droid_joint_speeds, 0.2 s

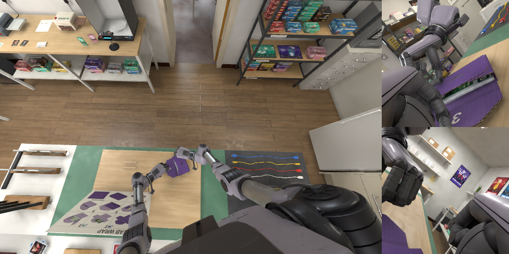R joints 6 -8 39 99 -48 -135, 365 45 54, 34 48 -81, 46 66 59, 5, tips 14 21 108, 22 42 64, 5 40 64, -11 38 59, -27 36 54. L joints -3 7 57 79 -62 -117, 293 138 27, 13 -36 -93, -30 87 -38, 6, tips 15 -18 108, 20 -34 104, 5 -44 74, -11 -40 66, -27 -38 60. Torso joints 760. Base. Camera 210 -19 1026, 31 -12 -94, -36 -93 0

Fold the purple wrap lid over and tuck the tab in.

[0.00, 0.00, 0.00, 0.00, 0.00, 0.00, 0.92, 0.000, 0.000, 0.000, 0.000, 0.000, 0.000, 0.000, 0.000, 0.000, 0.000, 0.000, 0.000, 0.000, 0.000, 0.000, 0.01, -0.04, -0.02, -0.03, 0.02, 0.00, 0.93, 0.000, 0.000, 0.000, 0.000, -0.007, 0.017, 0.000, 0.000, 0.000, 0.000, 0.000, 0.000, 0.000, 0.000, 0.000, 0.000, 0.000, 0.000, 0.00]
